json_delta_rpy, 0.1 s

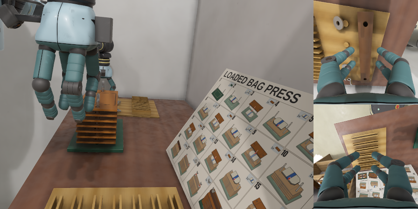R 429 -316 230, 0 0 -100, 9 100 0, 25, tips 19 -21 130, 19 21 131, -19 21 131, -19 -21 131. L 369 406 65, 0 0 -100, -99 -15 0, 49, tips 19 33 131, 19 -33 131, -19 -33 131, -19 33 131. Base. Camera 517 -639 333, 10 96 -27, 99 -7 10

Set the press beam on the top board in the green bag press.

{"left": {"position": {"x": 0.3, "y": 0.9, "z": -3.9}}}
